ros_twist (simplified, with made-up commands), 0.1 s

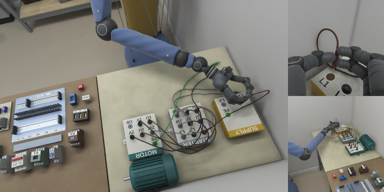R 1047 187 114, 85 52 -4, 52 -85 4, 2, tips 0 -13 158, 15 11 160, -15 12 160. Camera 1203 -289 846, -40 4 -92, 31 95 -9

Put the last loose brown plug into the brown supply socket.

twist: {linear: {x: 0.000, y: 0.000, z: 0.000}, angular: {x: 0.00, y: 0.00, z: 0.00}}
gripper: {position: 0.000}
thumb: {thumb_x: 0.000, thumb_y: -0.030, thumb_z: 0.020}
index: {index_x: 0.000, index_y: 0.020, index_z: 0.010}
middle: {middle_x: 0.000, middle_y: 0.020, middle_z: 0.010}
